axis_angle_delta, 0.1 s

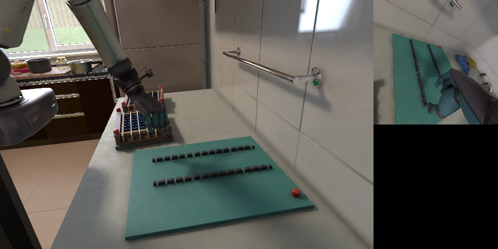R 466 56 118, 1 -1 -100, 74 -68 1, 29, tips 15 17 124, 15 77 125, 6 44 74, -10 41 65, -21 40 58. Base. Camera 490 -651 437, 10 91 -40, 99 -13 -6

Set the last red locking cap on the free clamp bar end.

position: 6.1 -5.0 -0.2; rotation: -0.03 -0.14 0.99 4.5; gripper: 2.8; thumb: 0.0 0.0 0.0; index: 0.0 0.0 0.0; middle: 0.0 0.0 0.0; ring: 0.0 -0.1 0.0; little: 0.0 -0.1 0.1
base: 0.0 0.0 0.0
